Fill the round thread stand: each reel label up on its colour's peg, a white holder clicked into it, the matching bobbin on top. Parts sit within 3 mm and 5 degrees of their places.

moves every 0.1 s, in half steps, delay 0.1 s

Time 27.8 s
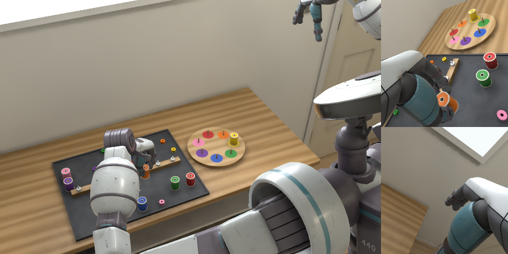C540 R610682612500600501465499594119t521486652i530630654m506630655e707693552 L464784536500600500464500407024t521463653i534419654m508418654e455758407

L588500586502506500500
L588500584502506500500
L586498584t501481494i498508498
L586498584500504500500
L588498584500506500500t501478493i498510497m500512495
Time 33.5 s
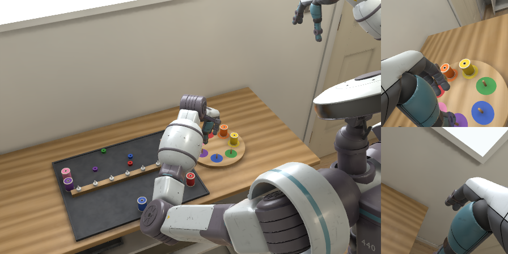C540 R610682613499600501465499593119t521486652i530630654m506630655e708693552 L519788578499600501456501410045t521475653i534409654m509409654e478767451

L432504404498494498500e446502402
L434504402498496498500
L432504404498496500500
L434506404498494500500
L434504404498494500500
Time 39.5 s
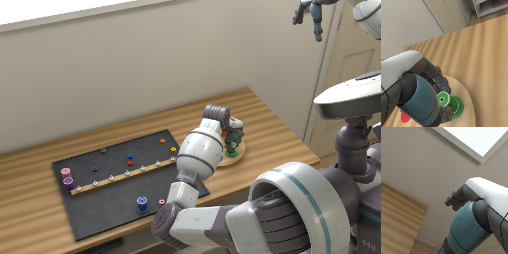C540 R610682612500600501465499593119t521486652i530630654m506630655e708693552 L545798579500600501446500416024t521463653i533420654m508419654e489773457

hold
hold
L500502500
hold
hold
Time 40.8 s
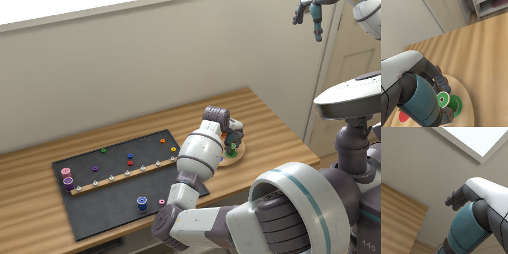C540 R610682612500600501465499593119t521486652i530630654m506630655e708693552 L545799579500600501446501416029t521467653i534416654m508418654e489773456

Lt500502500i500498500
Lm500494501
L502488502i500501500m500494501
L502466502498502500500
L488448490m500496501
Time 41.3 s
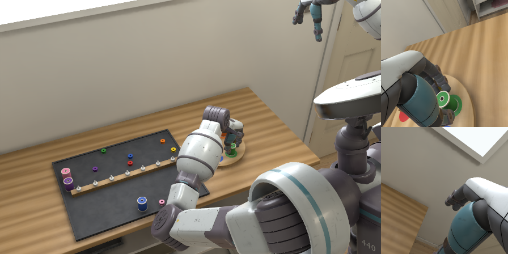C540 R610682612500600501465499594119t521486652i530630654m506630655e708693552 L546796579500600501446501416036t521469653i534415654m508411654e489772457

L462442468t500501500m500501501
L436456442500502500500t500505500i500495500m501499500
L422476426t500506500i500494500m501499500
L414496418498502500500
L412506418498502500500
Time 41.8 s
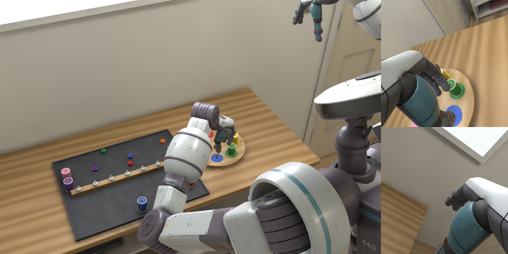C540 R610682612500600501464499593119t521486652i530630654m506630655e708693552 L530788565499600501444500417044t521474653i534410654m509409654e476770444

L410506418
L410508416498502498500
L414508420498504500500
L420512426
L436522440498502500500
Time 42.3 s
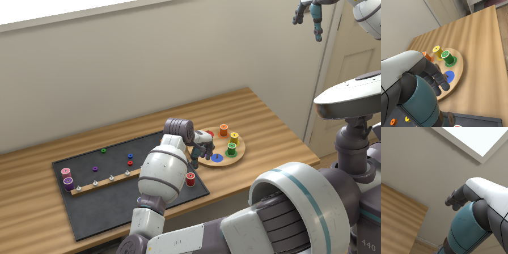C540 R610682612499600501465499593119t521486652i530630654m506630655e708693552 L508789545499600501443500418045t521475653i534409654m509409654e464767420

L458530462
L480528482498502500500
L494516494
hold
hold
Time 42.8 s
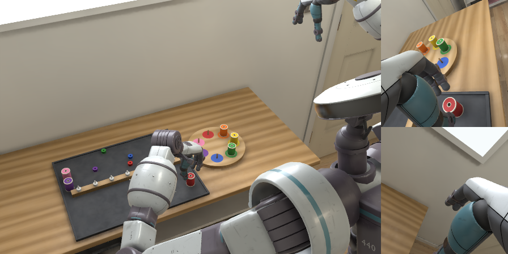C540 R610682613500600501465499594119t521486652i530630654m506630655e708693552 L502794539500600500442500419045t521475653i534409654m509409654e462766413

hold
L500510500
L498522500
L498532500
L500530500t501498500i500501500m500502500
L500526500t501494500i500504500m500505500
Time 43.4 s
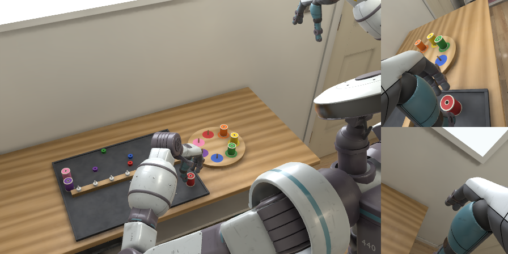C540 R610682612500600501465499593119t521486652i530630654m506630655e708693552 L502799539499600500442500419045t521475653i534409654m509409654e463768412

L500518500t500491500i500508500m500508500
L500510500t500491500i500510500m500505500
Lt500497500i500504500m500505500
Lt500498500i500504500m500504500
Lt501494498m500504498
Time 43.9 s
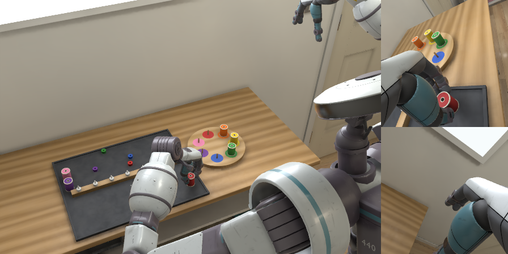C540 R610682612500600501465499593119t521486652i530630654m506630655e708693552 L502802539499600500442500419028t521466653i534418655m509417655e463768411

Lt502477493i499511497m499510496
Lt504462486i497518494m499516493
L500496500t504463486m499517493
L500478500i497520493m499518492
L500454504t504467487i498519494m499517493
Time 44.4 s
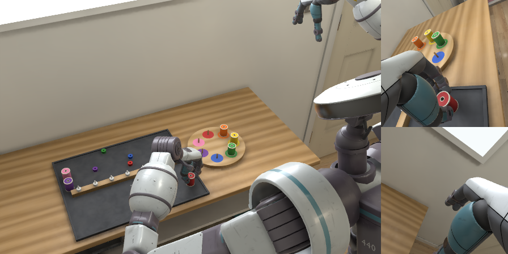C540 R610682612500600501465499593119t521486652i530630654m506630655e708693552 L502802539499600500442500419023t521462652i533419654m508419654e463768412

L504430516t504471489i498517494m500515494
L510422534t503475492i498514496m500513496
L520434566t502482495i498511497m500510497
L526458592500502500500t502487497i498508498m500508498
L530480608t502488497m500507498
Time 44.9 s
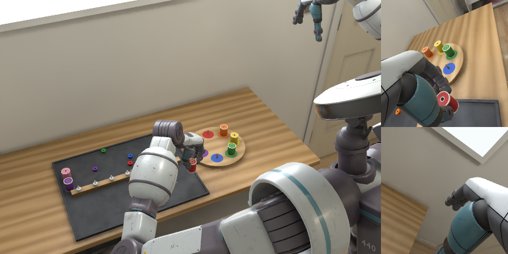C540 R610682612500600501465499594119t521486652i530630654m506630655e707693552 L505785548500600500442500419024t521463653i534419654m508419654e464764427

L532492612i499507498
L532498610500500500500t501486496i499508498
L532498610t501484496m500507497
L532498610
L532500612i499509498m500508497
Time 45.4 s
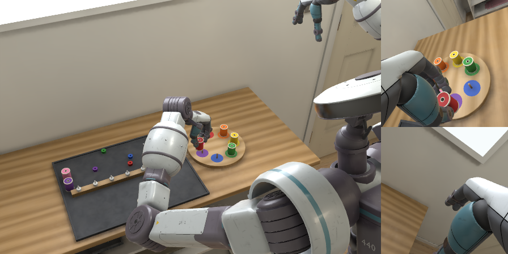C540 R610682612500600501465499594119t521486652i530630654m506630655e707693552 L513783577500600499441499419024t521464653i534419655m508419654e475761455

L532500612
L530502610502502502500
L528510602
L524522588t502485496i498508498m500507498
L516534558504500500500
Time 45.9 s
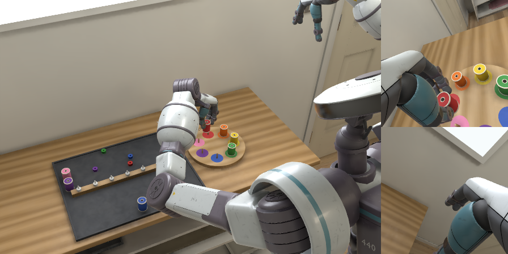C540 R610682613500600501465499594119t521486652i530630654m506630655e707693552 L521784604500600499440499420024t521464653i534420655m509419654e489752478

L506538528t501487497i499507498
L500528506m500506498
L498510500t501488497
hold
hold
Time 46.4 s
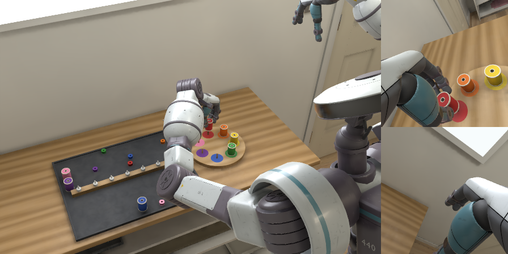C540 R610682612500600501465499593119t521486652i530630654m506630655e707693552 L523790610500600500440500420024t521464653i534420655m509419655e493753480

Li498506498
hold
L500502500
L500504502t502487496i499507498
L500508502t502485496i499508498m500507497
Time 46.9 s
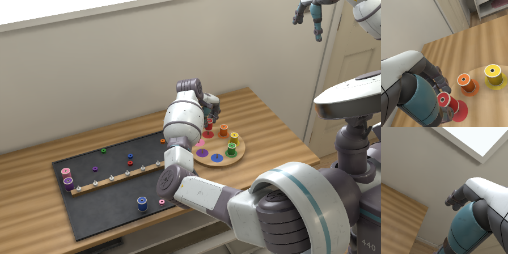C540 R610682612500600501465499593119t521486652i530630654m506630655e708693552 L523790610500600500440500420025t521464653i533419654m509419655e493753480

L500512502
L500516500t502482495i499510497m500509497
L500520500t502481495m500509497
L500524500
L500528500t502481494i498510497
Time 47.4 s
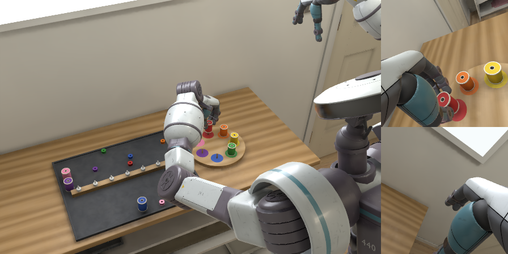C540 R610682612500600501465499593119t521486652i530630654m506630655e708693552 L523794610500600500440500420024t521464653i534420654m509419654e494754480

L500524500
L500518500t502482495
L500510500
hold
hold
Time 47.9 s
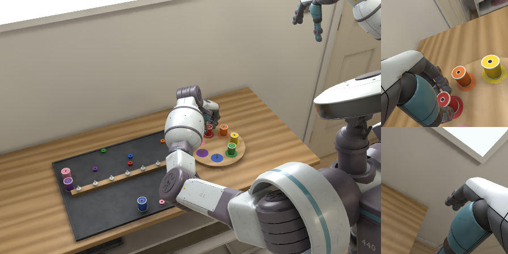C540 R610682612500600501465499593119t521486652i530630654m506630655e708693552 L523799610500600500440500420024t521464653i534420654m509419654e495756480

Lt502486496i499507498m500507497
Lt500495499i500502499m500502499
Lt500501500i500499500m500499500
hold
Li500499500m500499500
Lt500501500i500499500m500499500
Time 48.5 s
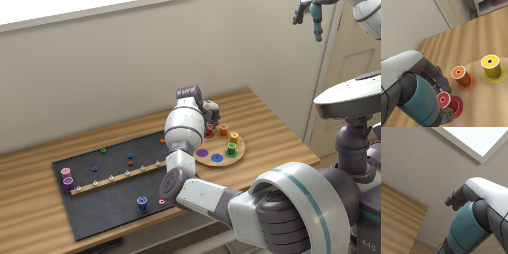C540 R610682612500600501465499593119t521486652i530630654m506630655e708693552 L523799610500600500440500420028t521466653i534418654m509418654e495756480

Lt500503500i500497500m500497500
Lt500504500i500496500m500495500
Lm500496500
Lm500498500
L500496500
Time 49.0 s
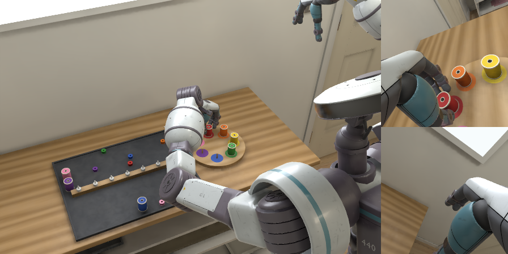C540 R610682612500600501465499593119t521486652i530630654m506630655e708693552 L523799610500600500440500420036t521470653i534414654m509413655e495756480

L500476500500498500500e488488502
L496454496500496500500
L482442472500496500500t500501500
L464446442500494500500t500503500i499498500m500499500
L446466416t500505500i499495500m500496500
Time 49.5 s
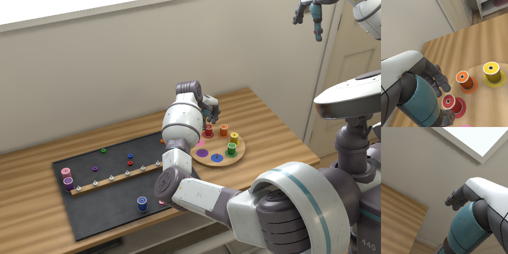C540 R610682613499600501465499593119t521486652i530630654m506630655e708693552 L519789605499600501442500418037t521471653i534413654m509413655e488755475

L438486404500496500500
L434502398498494498500i500497500
L434504396498494498500
L434504396498496498500
L434504396498496500500
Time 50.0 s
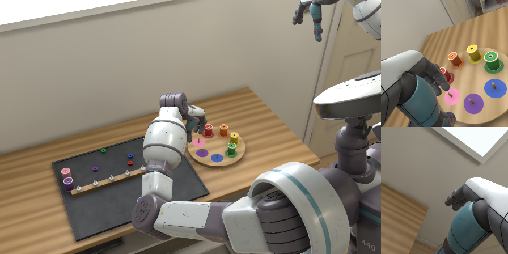C540 R610682612500600501465499593119t521486652i530630654m506630655e708693552 L505787582499600501446501416045t521475653i533409654m509409655e475760456

L434504396498494500500
L434504396
L434504396498496498500
L434502398498496498500
L434504398498494500500
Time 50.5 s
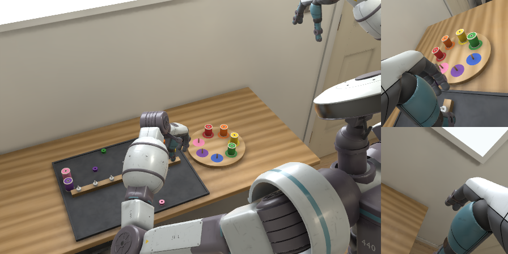C540 R610682612499600501465499593119t521486652i530630654m506630655e708693552 L486788553500600501450501414045t521475653i533409654m509409655e461762424

L434504398498494500500e462478390
L436504396
L434502398498496498500
L434504398498494500500
L434504398498494500500
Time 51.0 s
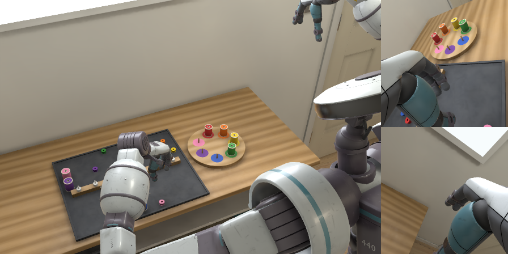C540 R610682612499600501465499593119t521486652i530630654m506630655e708693552 L470789527499600501454500411045t521475653i533409654m509409655e453755395

L440508404498494500500
L446514414
L462524440500496500500
L476528466500496500500
L492522486
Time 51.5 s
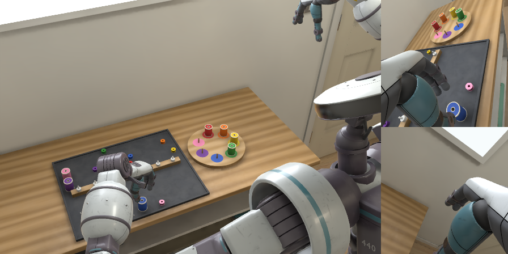C540 R610682612500600501465499593119t521486652i530630654m506630655e708693552 L458793509499600501458501409046t521475653i533409654m509409655e450747375

L496508498498498500500
hold
L500500500
L500502498
L500512500
